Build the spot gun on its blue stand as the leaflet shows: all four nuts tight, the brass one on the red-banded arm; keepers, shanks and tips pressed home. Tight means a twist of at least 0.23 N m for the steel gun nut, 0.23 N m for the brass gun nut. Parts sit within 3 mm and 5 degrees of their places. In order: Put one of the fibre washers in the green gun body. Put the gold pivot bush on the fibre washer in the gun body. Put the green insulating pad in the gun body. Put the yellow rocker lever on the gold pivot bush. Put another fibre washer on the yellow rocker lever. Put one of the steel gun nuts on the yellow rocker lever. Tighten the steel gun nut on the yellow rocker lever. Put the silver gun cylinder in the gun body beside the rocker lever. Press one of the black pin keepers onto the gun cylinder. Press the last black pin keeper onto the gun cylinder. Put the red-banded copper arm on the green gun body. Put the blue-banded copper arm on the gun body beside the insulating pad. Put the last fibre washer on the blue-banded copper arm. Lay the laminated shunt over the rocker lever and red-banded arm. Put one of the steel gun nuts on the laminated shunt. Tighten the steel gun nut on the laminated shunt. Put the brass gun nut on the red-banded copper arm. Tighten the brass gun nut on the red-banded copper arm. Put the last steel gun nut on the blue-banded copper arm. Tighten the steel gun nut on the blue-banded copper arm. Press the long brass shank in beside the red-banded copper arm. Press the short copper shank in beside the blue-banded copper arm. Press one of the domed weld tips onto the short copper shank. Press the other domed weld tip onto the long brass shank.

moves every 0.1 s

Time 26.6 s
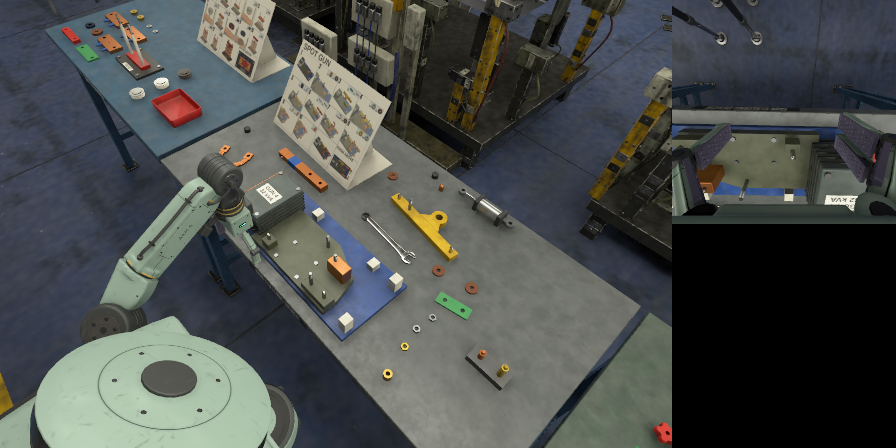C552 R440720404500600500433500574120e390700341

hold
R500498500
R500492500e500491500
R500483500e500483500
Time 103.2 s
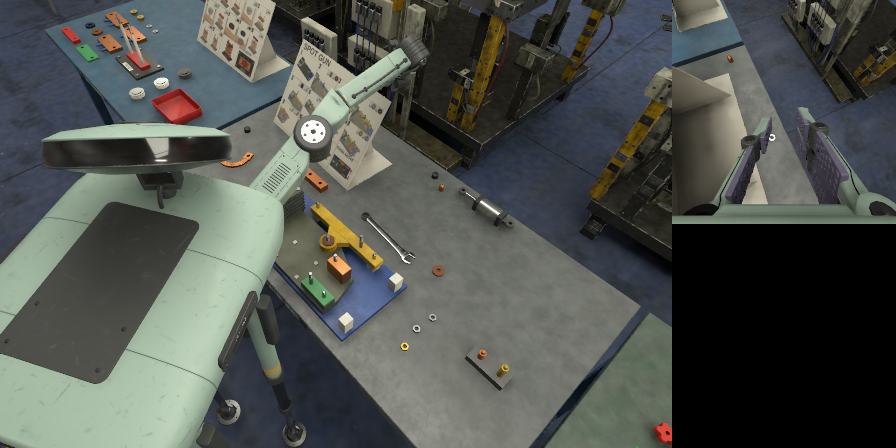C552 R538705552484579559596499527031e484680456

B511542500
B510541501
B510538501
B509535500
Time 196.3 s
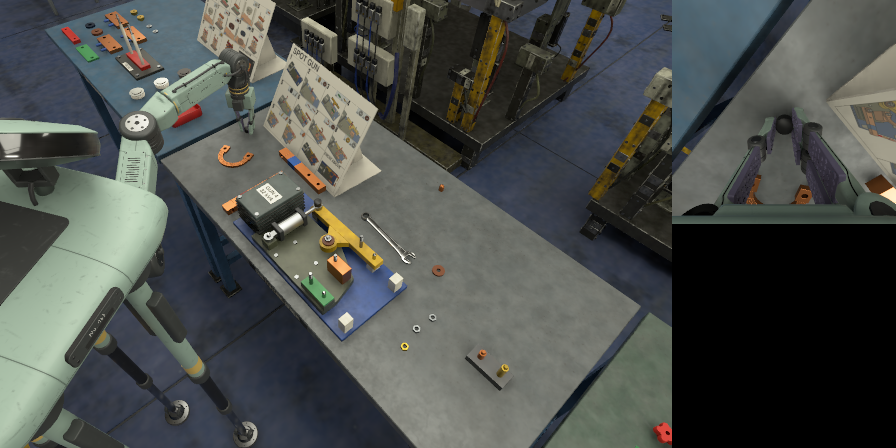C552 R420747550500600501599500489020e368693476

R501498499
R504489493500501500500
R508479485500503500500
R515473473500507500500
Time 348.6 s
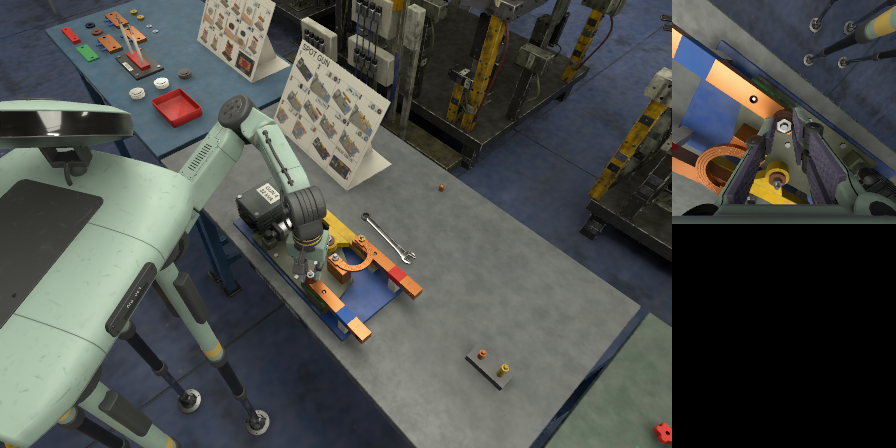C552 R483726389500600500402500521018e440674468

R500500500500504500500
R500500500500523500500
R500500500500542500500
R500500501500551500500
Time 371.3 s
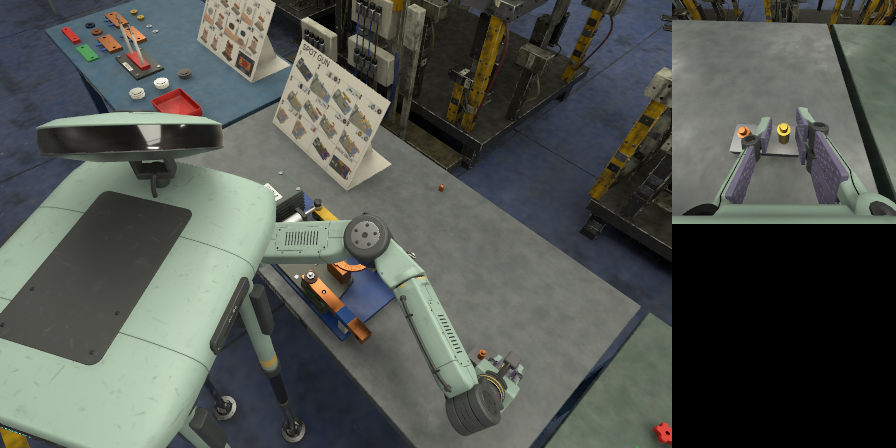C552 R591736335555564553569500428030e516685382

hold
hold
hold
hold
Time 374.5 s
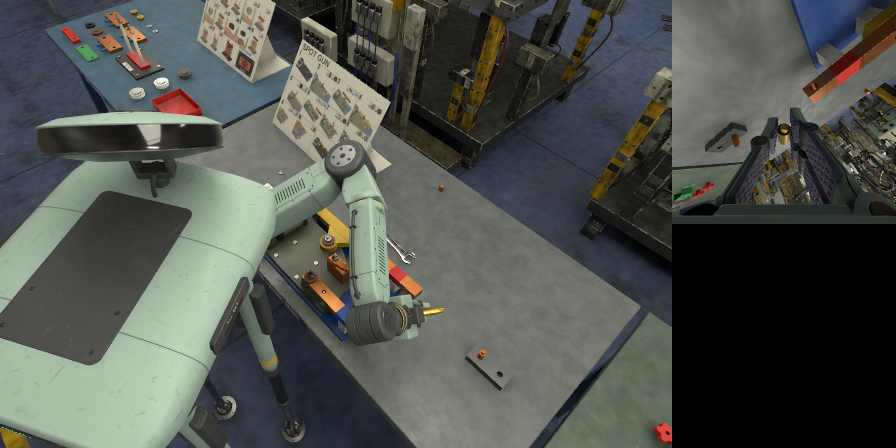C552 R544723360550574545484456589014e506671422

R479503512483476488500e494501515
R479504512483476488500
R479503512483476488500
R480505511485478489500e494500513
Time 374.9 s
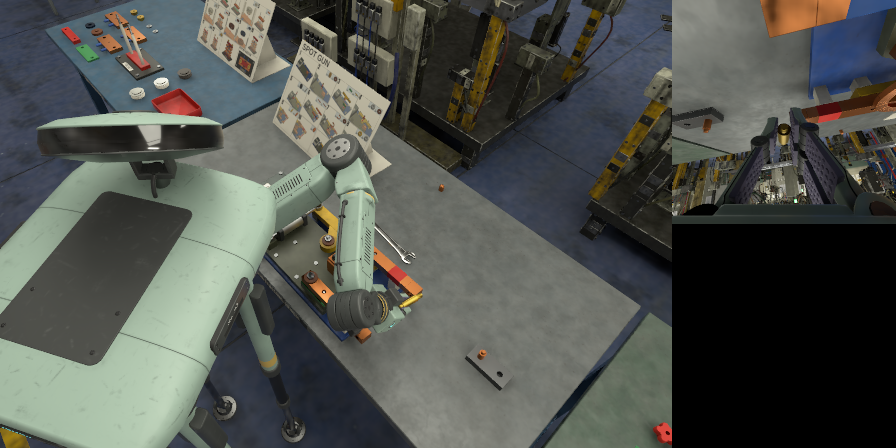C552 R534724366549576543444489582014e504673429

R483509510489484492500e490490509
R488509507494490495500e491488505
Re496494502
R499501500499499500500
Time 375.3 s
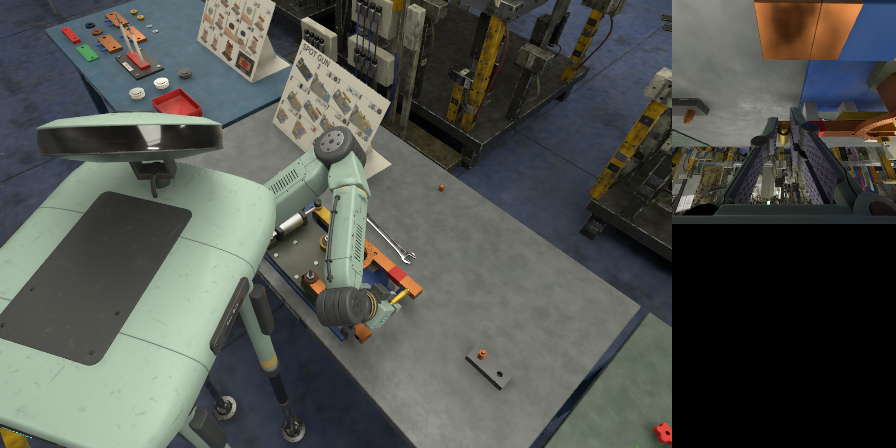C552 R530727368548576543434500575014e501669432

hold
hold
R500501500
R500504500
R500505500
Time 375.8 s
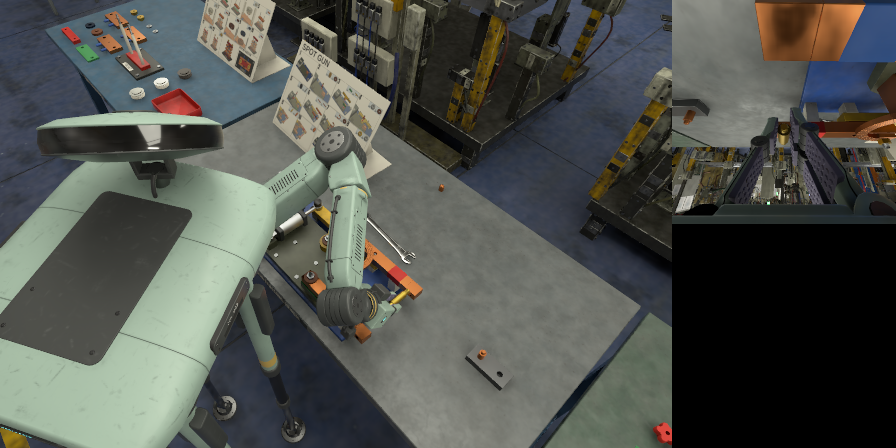C552 R530728368548577543434500575014e501670432

R500505500
R501506501499500501500
R501506501
R501506501
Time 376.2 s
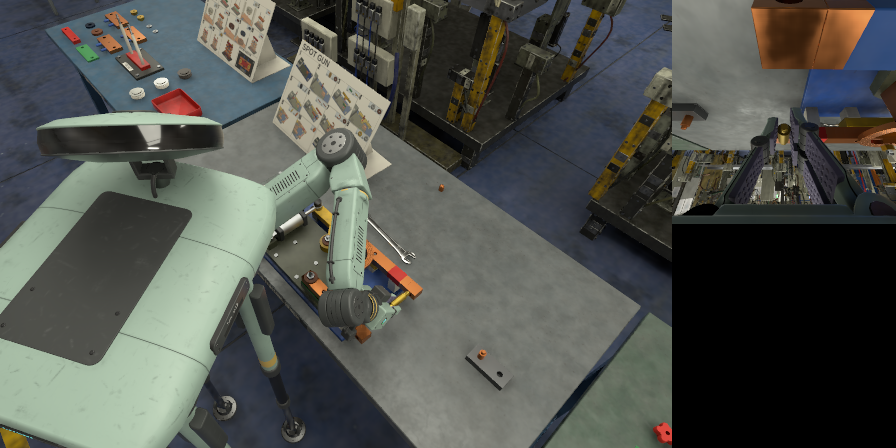C552 R530730368547577542434500575014e501671432

R500505500
R500505500
R500505500
R500506500
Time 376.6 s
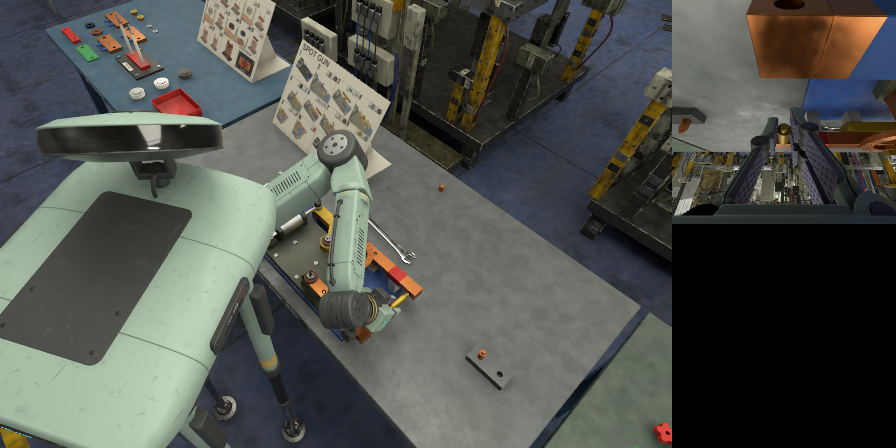C552 R530733369548577542434500575014e502672432

R500506500499500500500
R500506501
R501504502
R503501503
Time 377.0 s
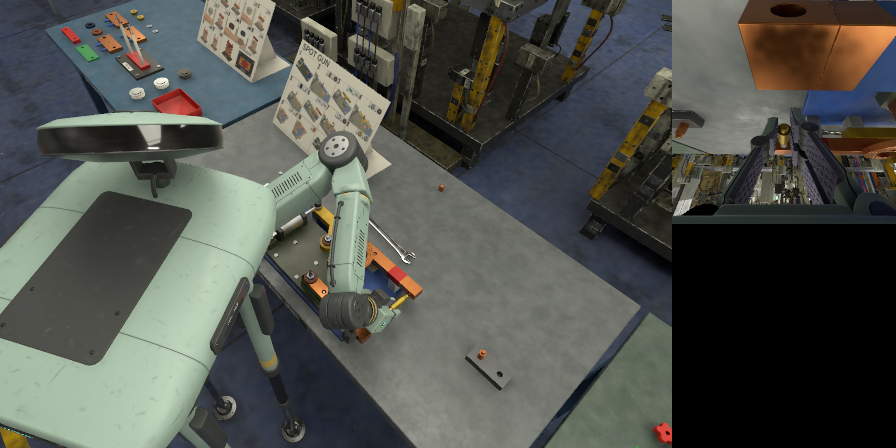C552 R530735369547578541434500575014e502674433

R504500503
R505500503
R505500504
hold
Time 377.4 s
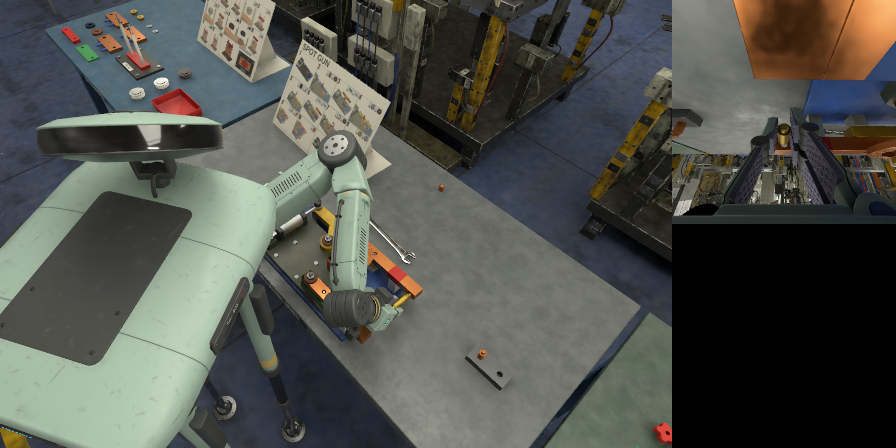C552 R532735370547578541434500575014e502674434

R503500503
hold
hold
R499500499501499500500
R495497496e502495492
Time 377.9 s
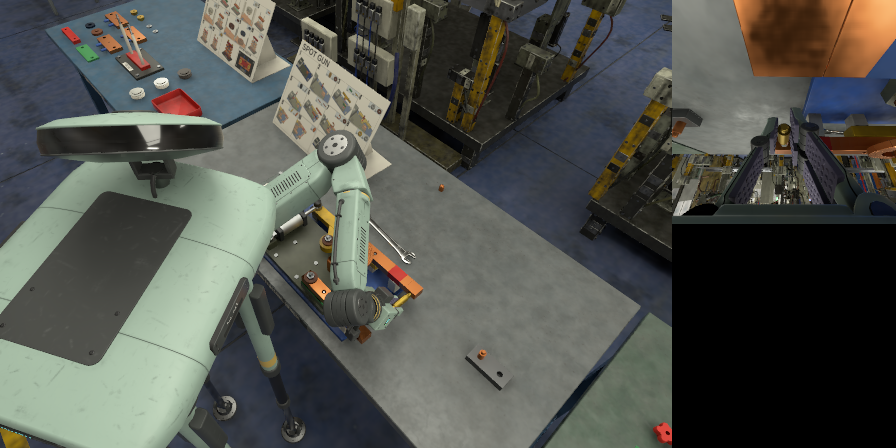C552 R532735370547578542434500575014e502674434

R494484495e498489494
R495472495e494486497
R497479498
R499493500
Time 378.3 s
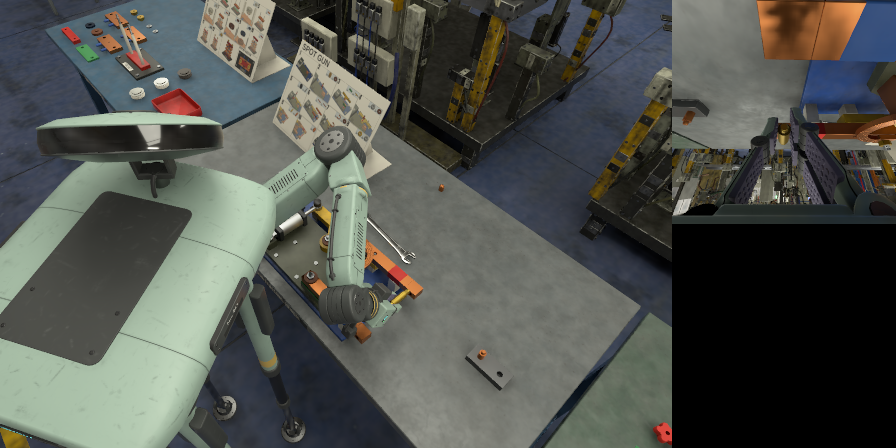C552 R530727368547578542433500575014e500670433

hold
hold
hold
R500502500
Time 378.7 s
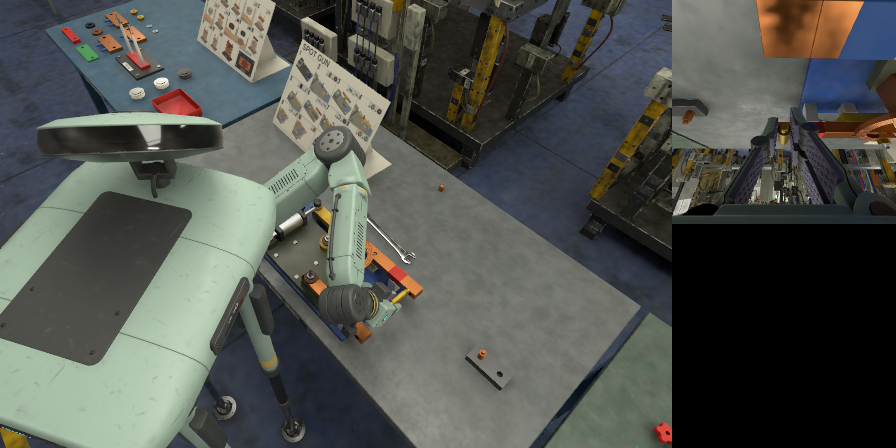C552 R530727368547578542433500575014e500670433

R500505500
R500506500
R500505500
R500505500
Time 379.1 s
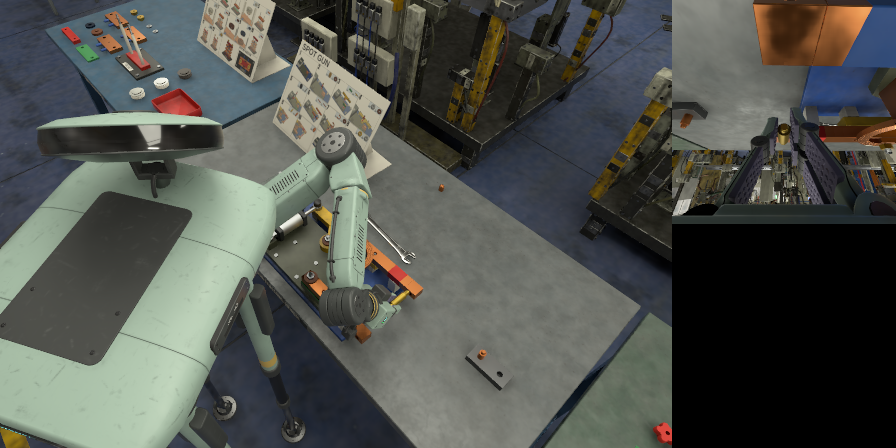C552 R530730368547578542433500575014e501671432

R500506500
R501506501
R501505501
R500505500
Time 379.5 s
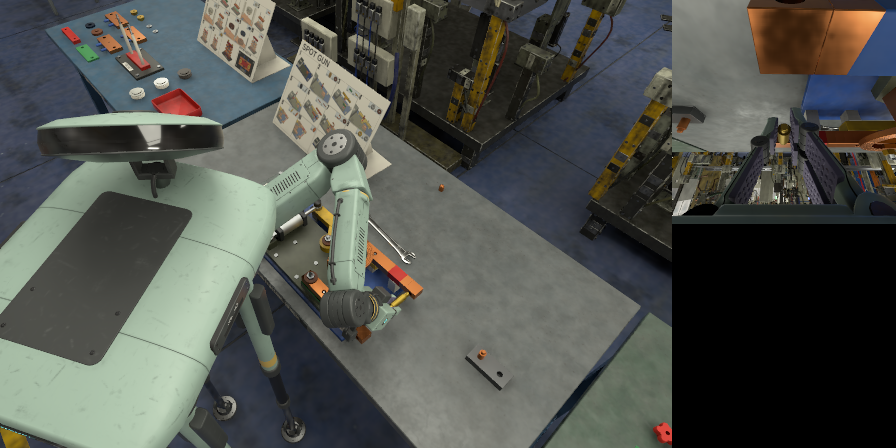C552 R530732369547578542433500575014e502672433

R500505500500501499500
R500506500
R500506501
R501504501
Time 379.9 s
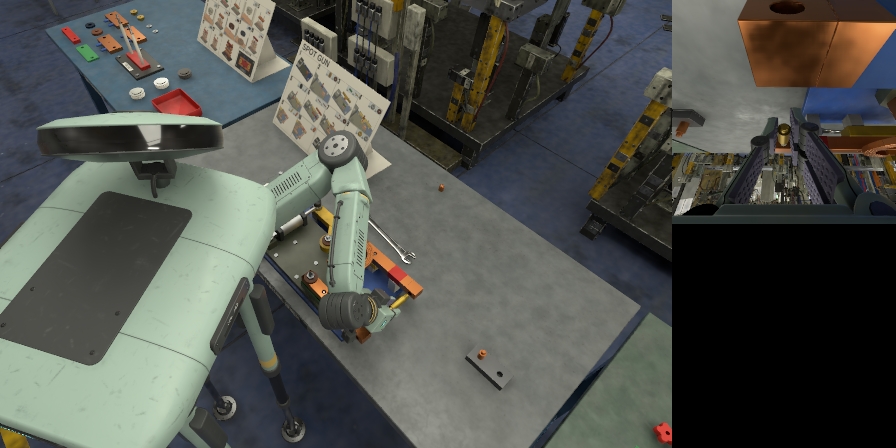C552 R530735369548577542434500575014e502673433

R503501502
R504500504
R505500504
R505500504
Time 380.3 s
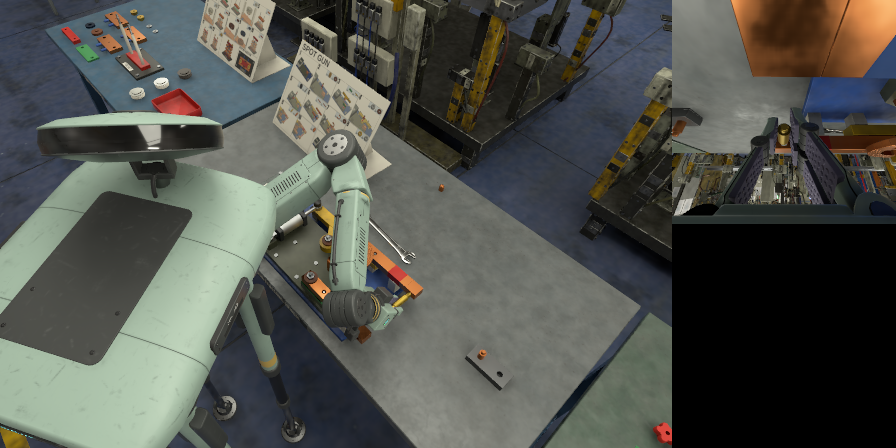C552 R532735370548577542434500575014e502674434

hold
hold
hold
R501499501
R503499502500500500500
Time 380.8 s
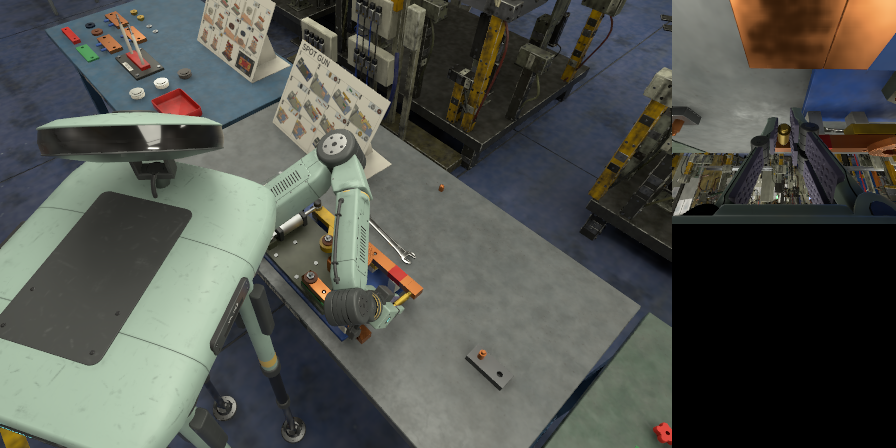C552 R533735371548577542434500575014e501674435

R504500503
R504500503
R504500503
R504499503
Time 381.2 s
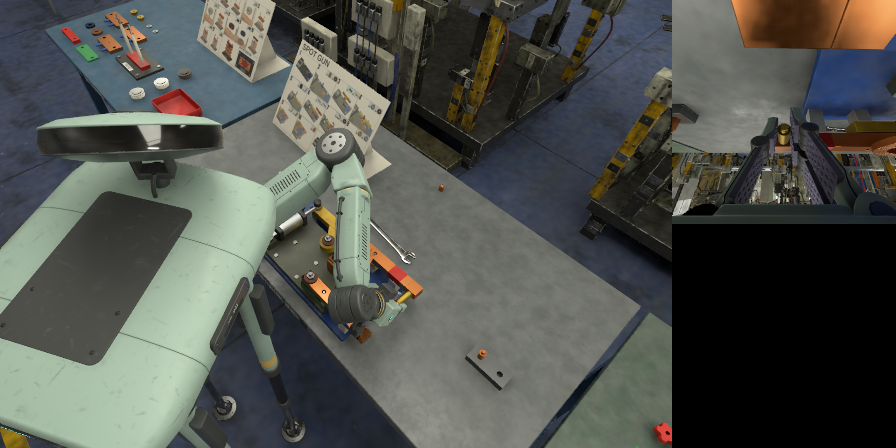C552 R535735373547577542434500575014e501674436

R503499502
hold
R502499501
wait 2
R500499500
R499500498e500496498
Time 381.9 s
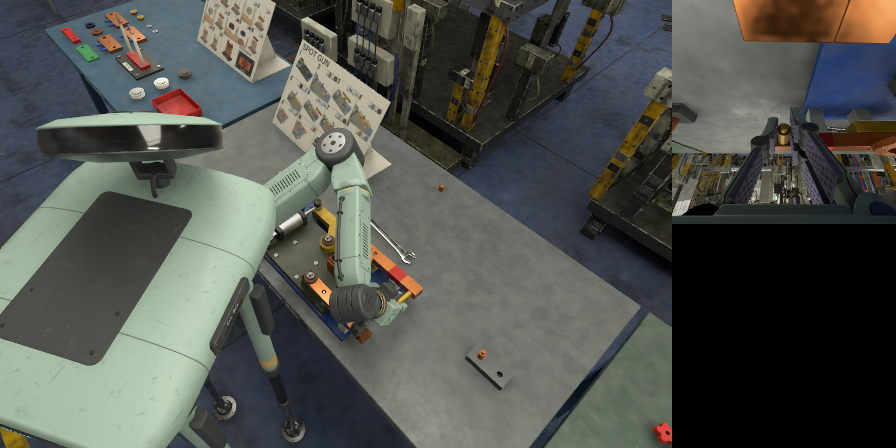C552 R535735373547578542433500575014e500674436

hold
hold
R498499499
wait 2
R500499499500501500515
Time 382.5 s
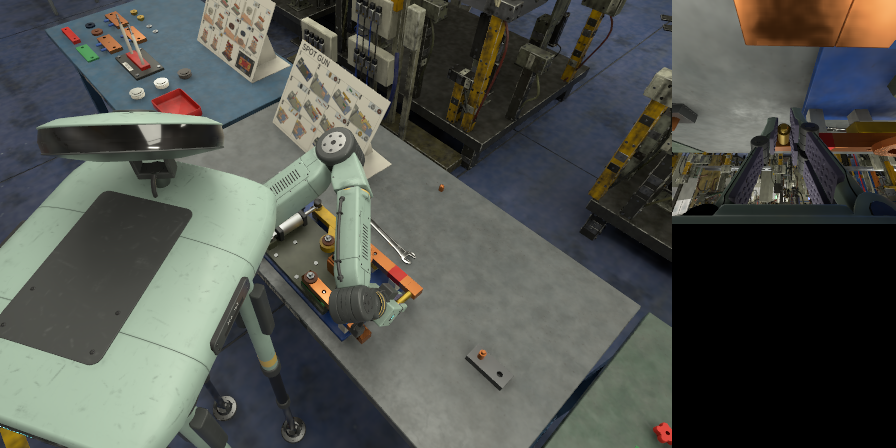C552 R535735373547577542433500575014e500674436

R500500500
hold
R500498500500501501500
R501487500503504503500
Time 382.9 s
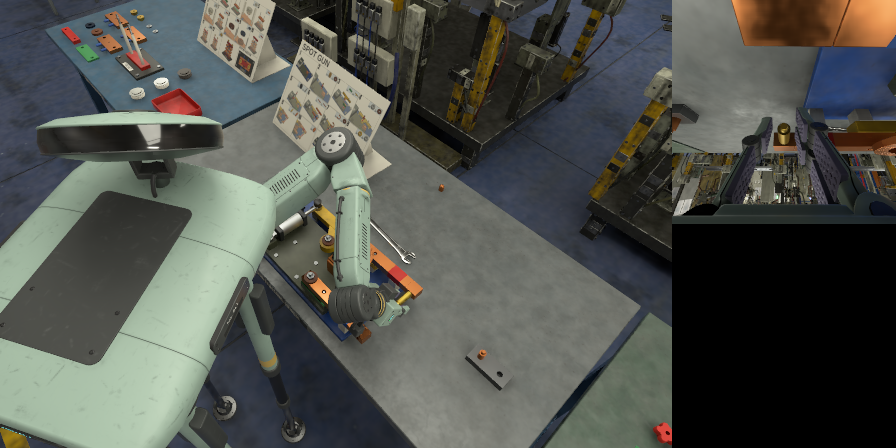C552 R535735372547578542434500575030e500674436

R501475500506508504500
R503468500511515508500
R508466499515521511500
R515470497516524512500e494484494
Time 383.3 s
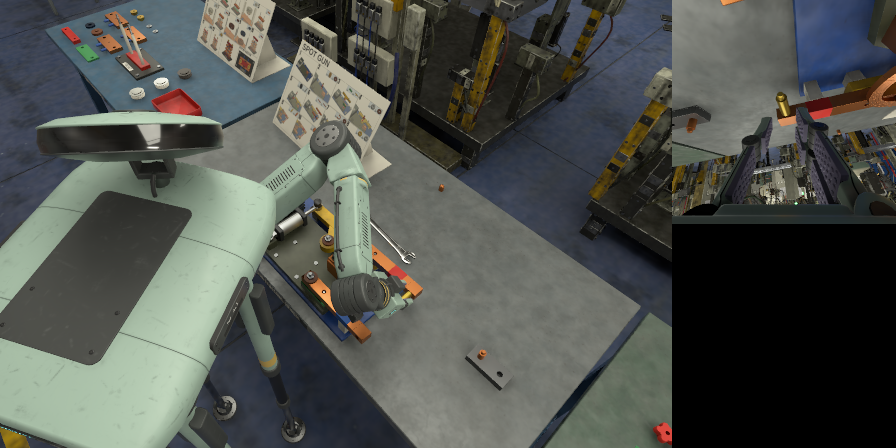C552 R536724372547577543448485584030e498668436

R522474496517524512500e496486491
R528482495517524513500e501492488
R532489494517524513500
R534494493518524512500
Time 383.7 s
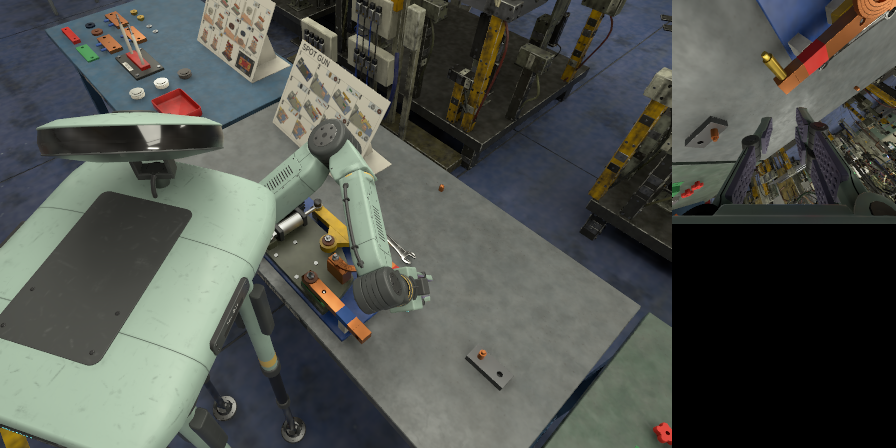C552 R548714370548575545491454588030e498664431

R534499494518524512500
R534502494517523512500
R535505494517523513500
R535507493518524513500e514513485
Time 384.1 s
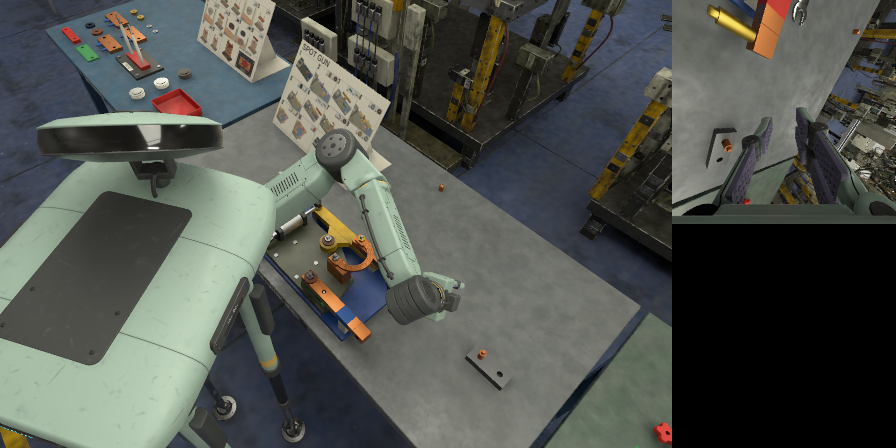C552 R563714368549573547530435569030e502666424

R534508493518523513500e514515486
R533509494517523513500e511510484
R534509494518523513500e509506482
R535509493518523513500e508504480
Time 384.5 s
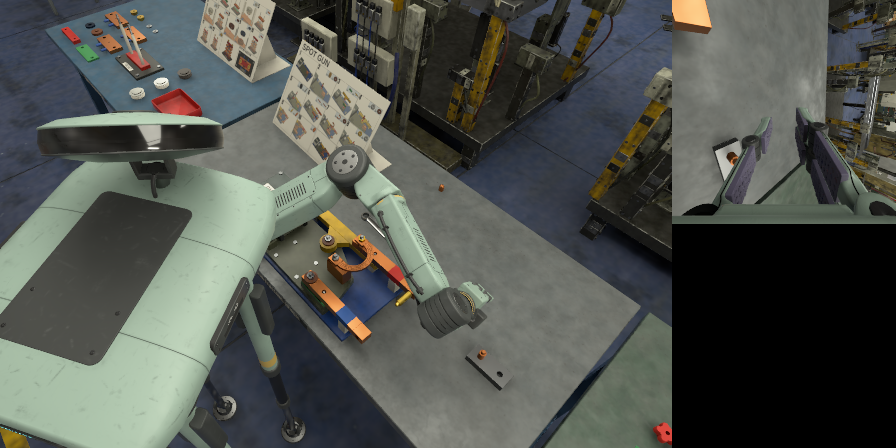C552 R578717365551571549563431535030e507670416

R535509493518523514500
R535509493518523514500
R534509493518523514500
R534509493519523514500
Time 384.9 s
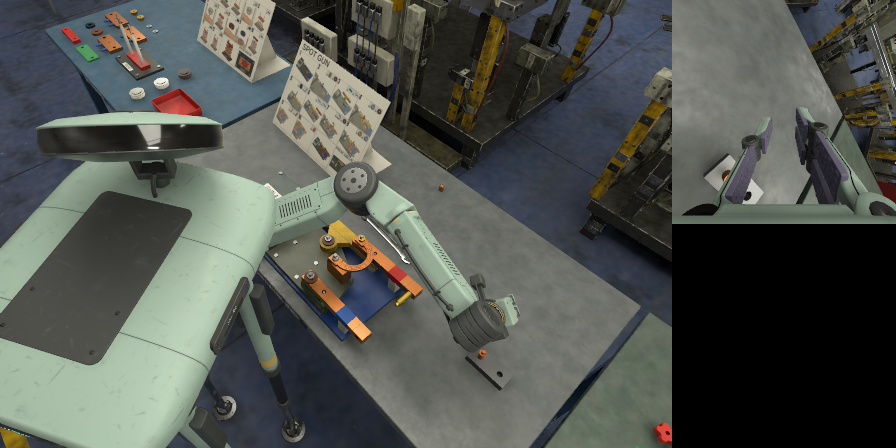C552 R593721362552569551582443493030e511674407

R534509494519522514500
R535509493519523514500e506510474
R534509493518522514500e505511474
R534508493518522514500e506513470
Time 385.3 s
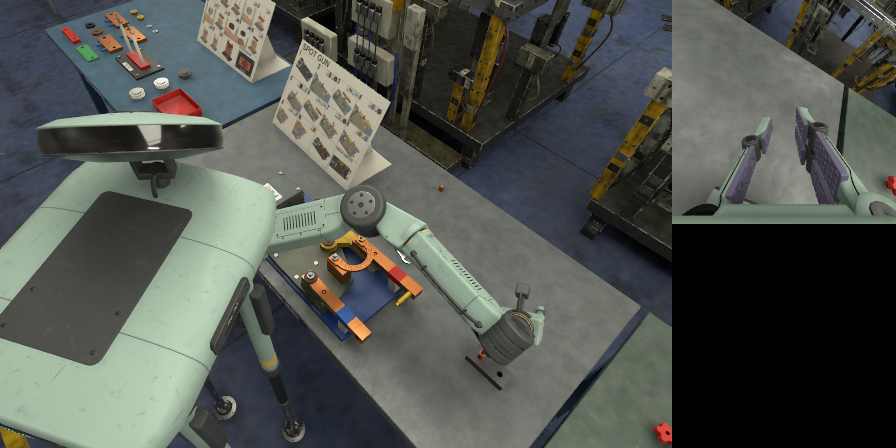C552 R606724360553567552584466458030e515679395

R534509493518521514500
R534509493516518512500
R530509493512514509500
R518505495507509505500
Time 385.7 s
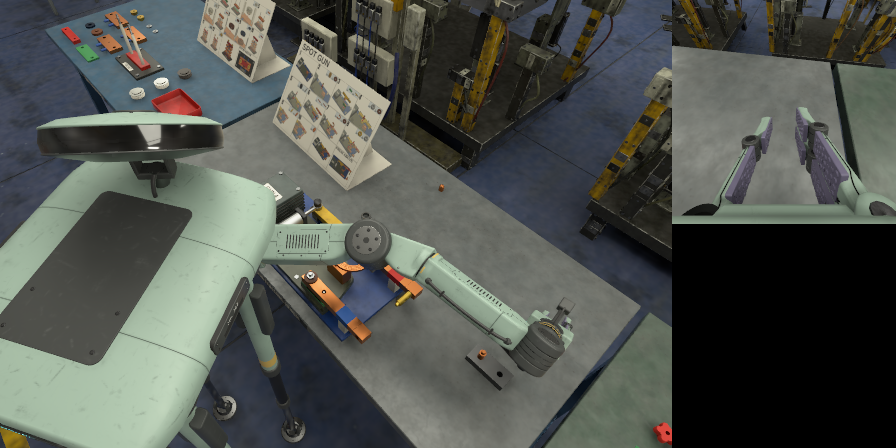C552 R620727358554565554573496432030e516688379

R506502498
hold
hold
hold
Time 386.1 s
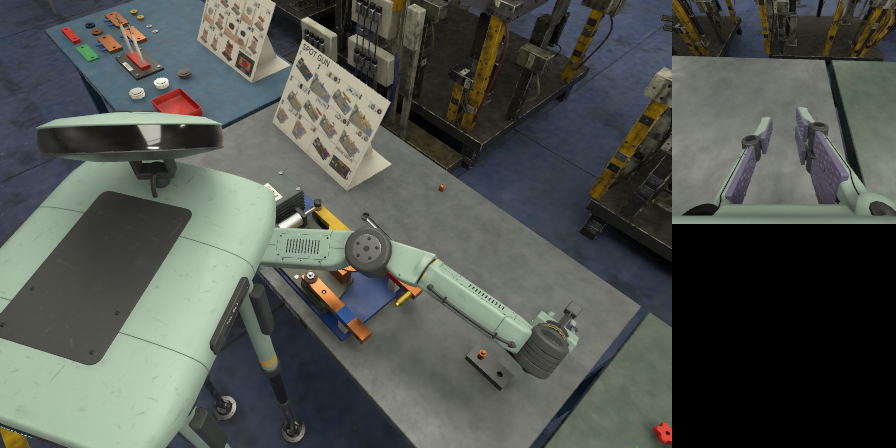C552 R623728357555564553569501428030e516689378

hold
R500500499
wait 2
R500501500
hold
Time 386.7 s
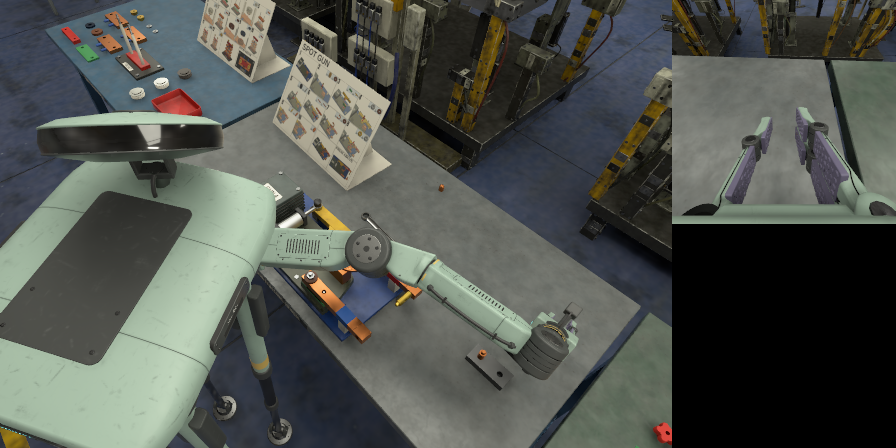C552 R623728357555564553569500428030e516689378

hold
B497505500
B493512500
B488520500
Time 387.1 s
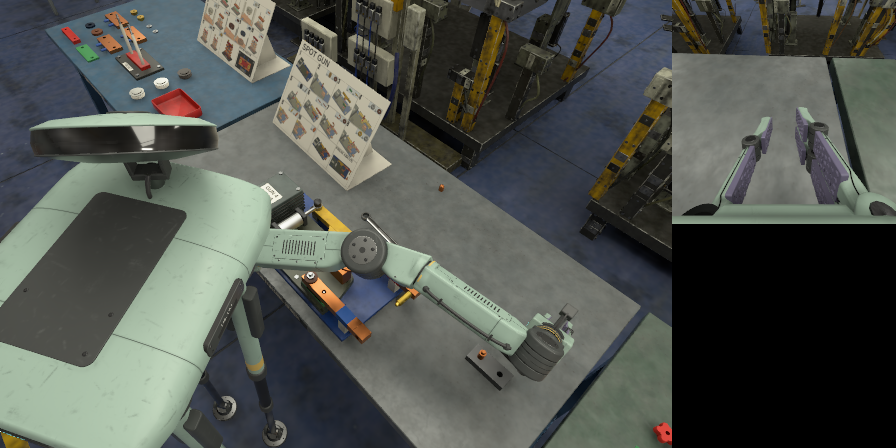C552 R620729356555564553569500428030e514689377

B484527500
B480533500
B478536500
B477538500
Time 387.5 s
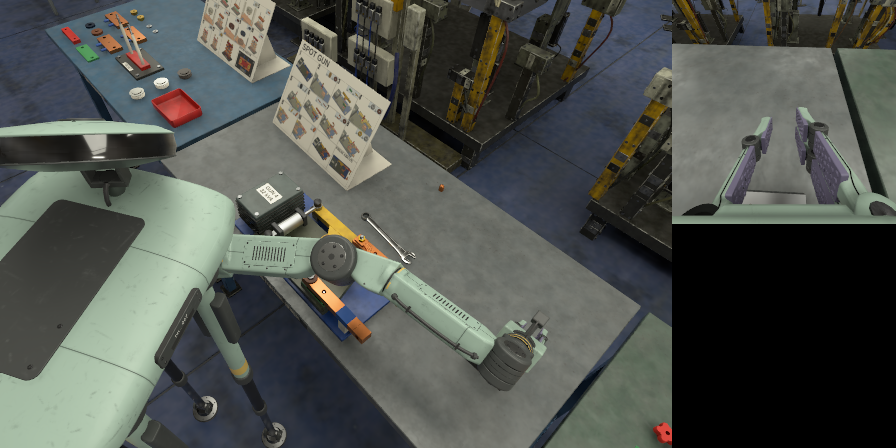C552 R603729351555564553569500428030e499689373

B477538500
B478536500
B480532500
B484526500
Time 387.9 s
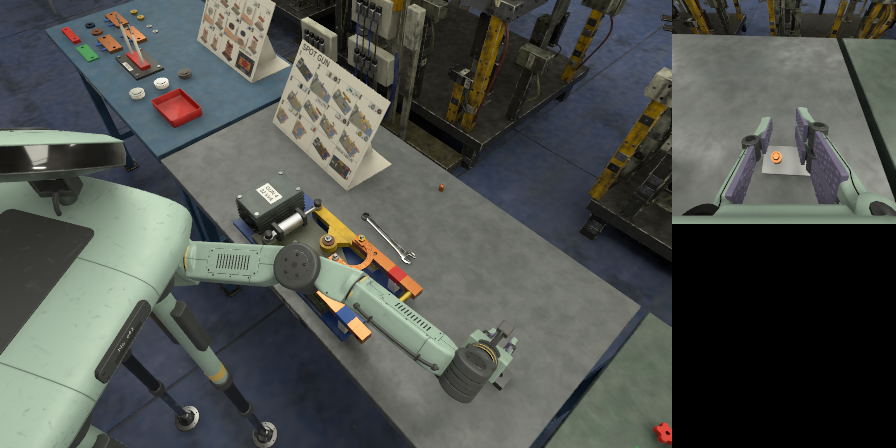C552 R586728346555564553569500428030e481689368

B489518500
B494511499
hold
hold
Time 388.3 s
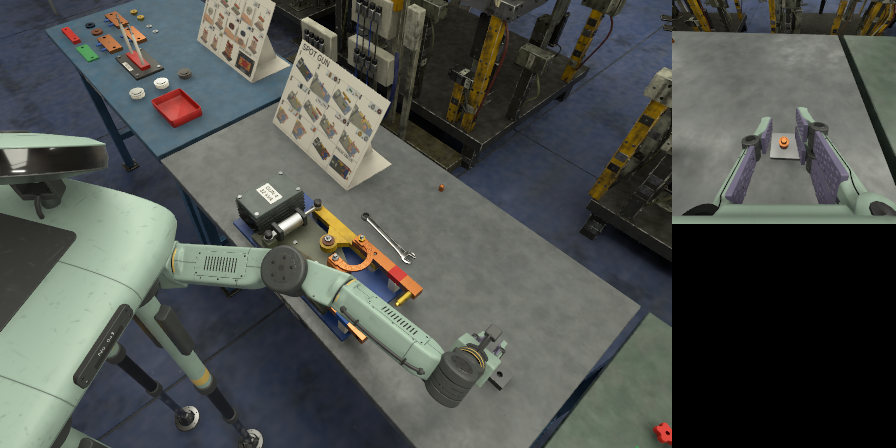C552 R582728345556564553569500427030e475689366

hold
hold
hold
hold
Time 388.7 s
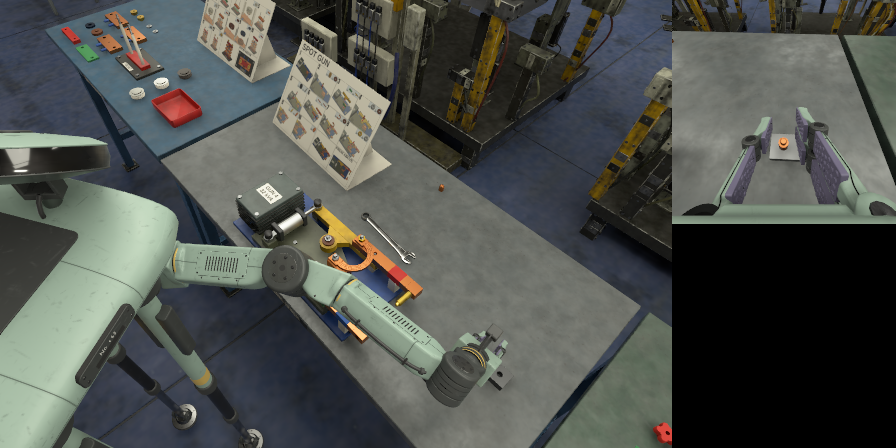C552 R582728345555564553569500428030e475689366

R499510499
R498519498
R498521498
R498519498
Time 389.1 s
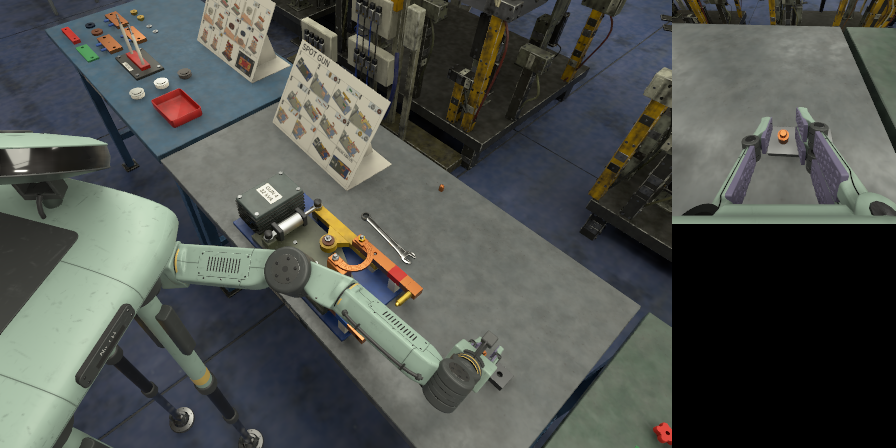C552 R581736344555564553569500427030e476692367

R498515499
R499512500
R499507500
hold
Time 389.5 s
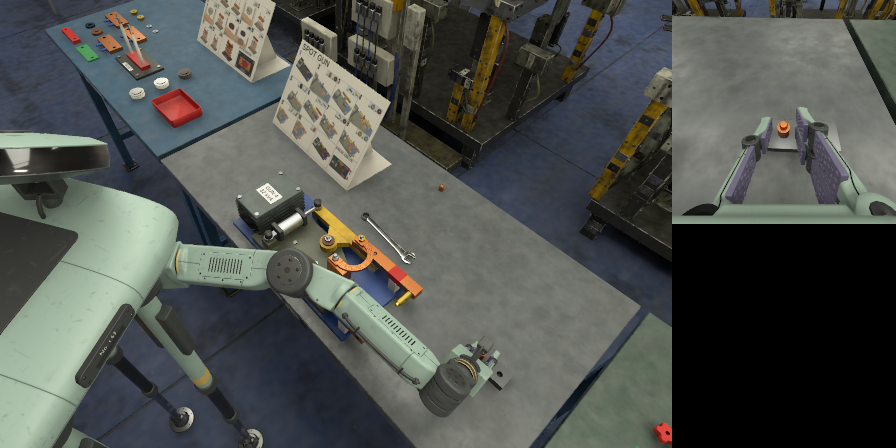C552 R581740344555564553569500427030e477694368

R500499500499499500500
hold
R500500500500500500500
hold
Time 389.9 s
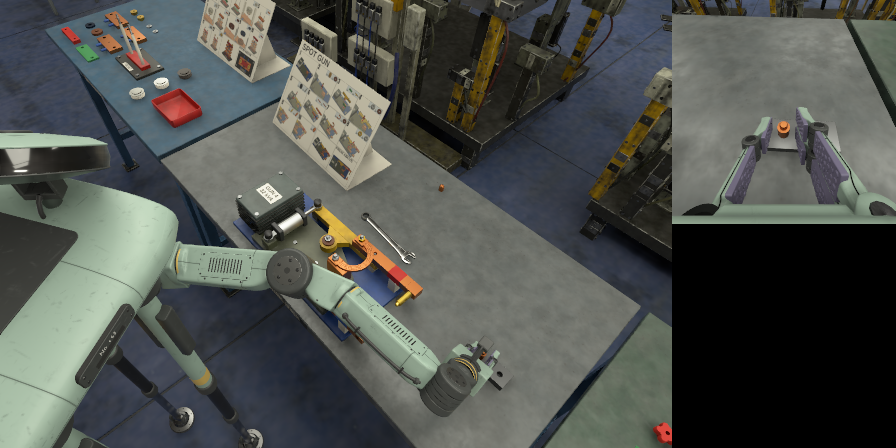C552 R581740344555564553569500428030e477694368

R500500500
hold
hold
R501500500
R501500501
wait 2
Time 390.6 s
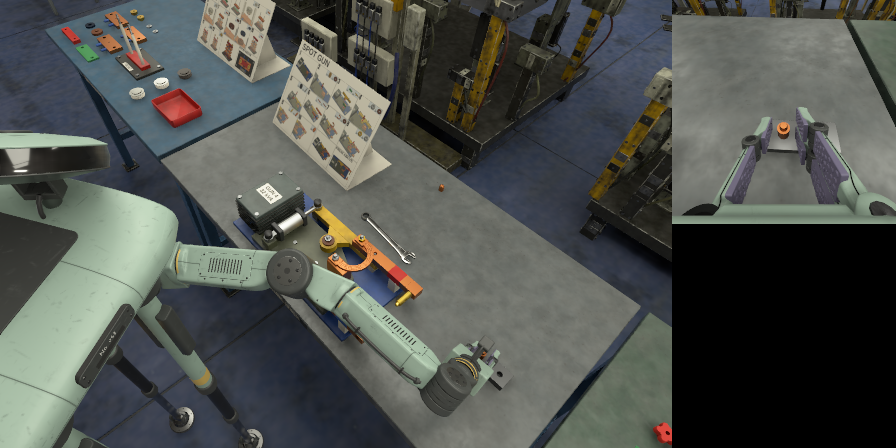C552 R581740344555564553569500428030e477694368

hold
R500500500500500500477
hold
hold
hold
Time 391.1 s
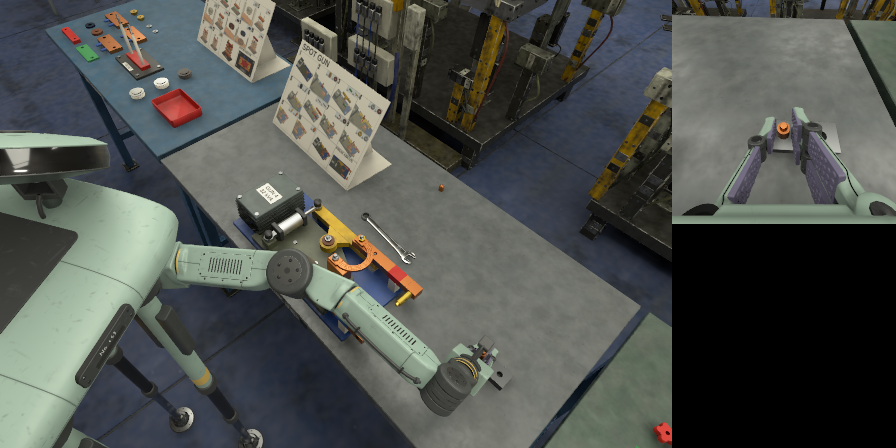C552 R581740344555564553569500428016e477694368

hold
hold
hold
hold
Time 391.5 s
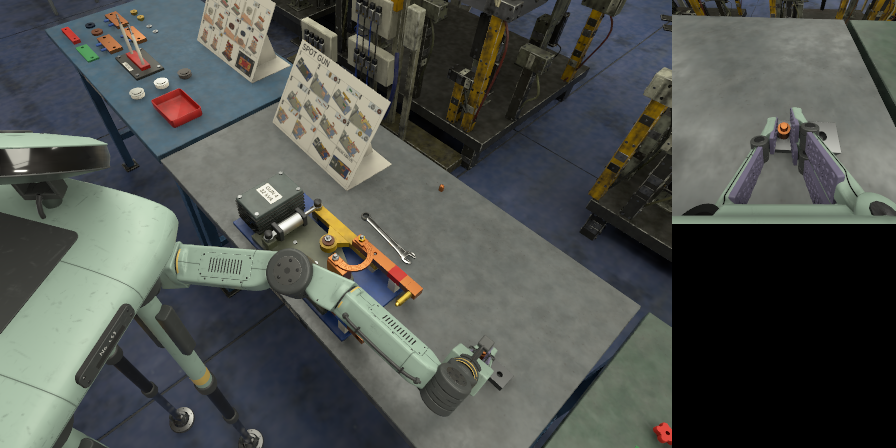C552 R581740344555564553569500428015e477694368

R500494500
R500484500
R496478502498500502500
R488479505495500505500e498480515
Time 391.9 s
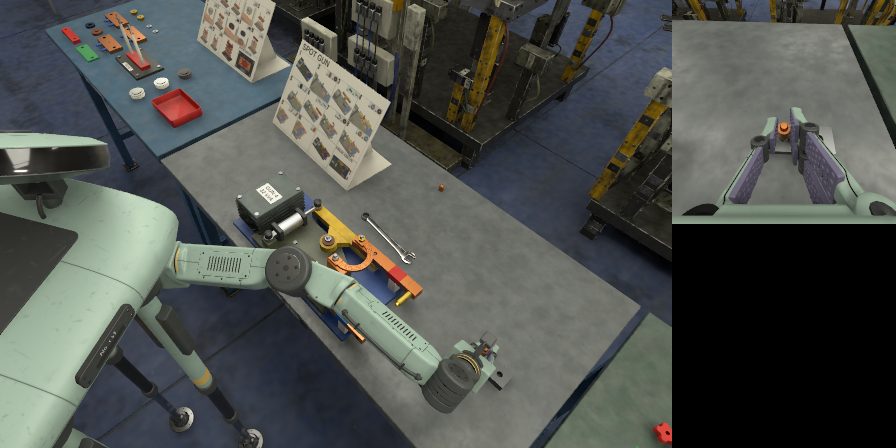C552 R580734344555566552569500428015e476691369

R479484510490500511500e498477527
R470488513484500519500
R466492514480500523500
R464494514479500524500
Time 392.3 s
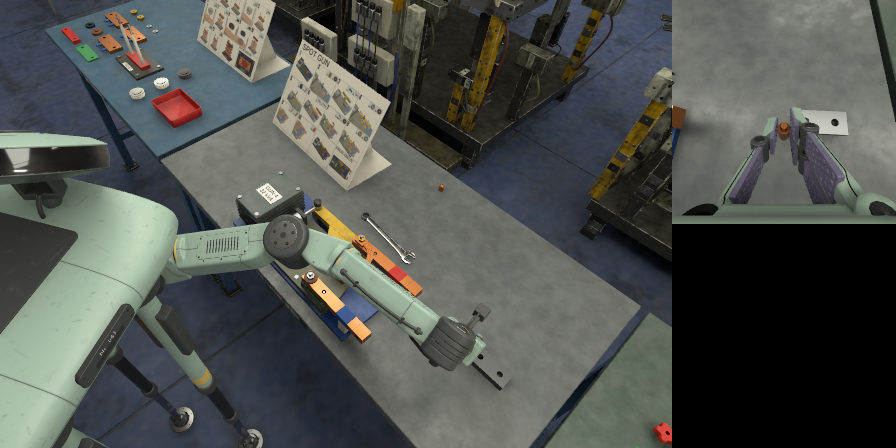C552 R571729348541582540569500428015e475683382

R463495514479501525500
R464495514479501525500e497501527
R464496515478500525500e498504525
R464496514478500524500
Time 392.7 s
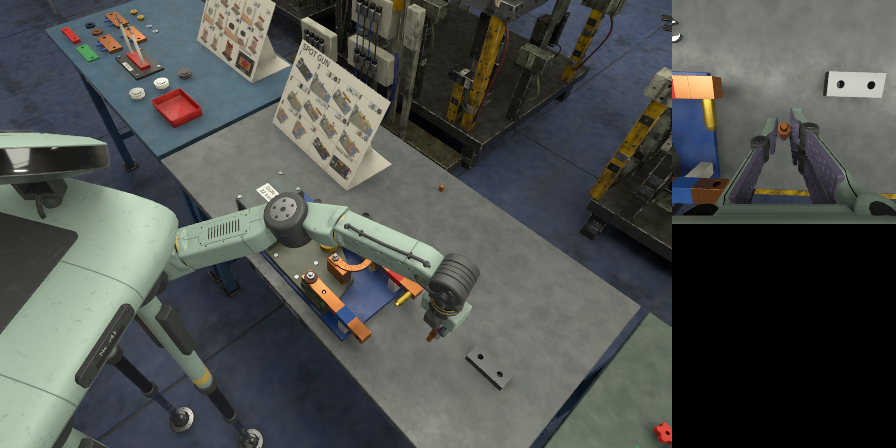C552 R553726355505600506568501426015e474683396

R463497514478501524500
R463497514479501524500
R464497515479501524500e499518521
R464498515479501524500e497515522
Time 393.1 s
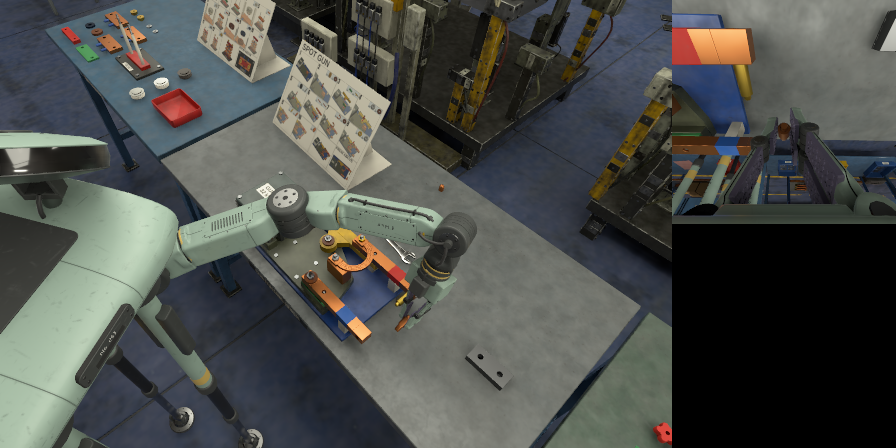C552 R540725360476595479567501425015e473690407

R468500513481501521500e495514523
R475505510487500515500e496513521
R484506506493500509500
R493504503
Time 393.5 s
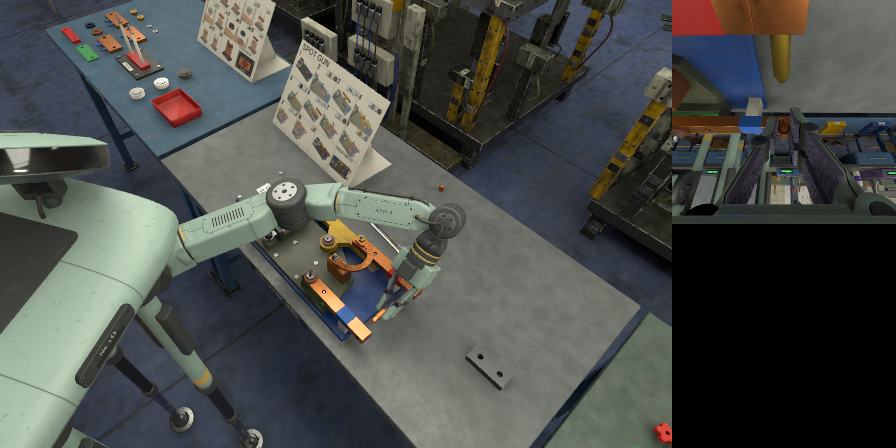C552 R527726365453578459566500425015e471695416

hold
hold
hold
R500503500
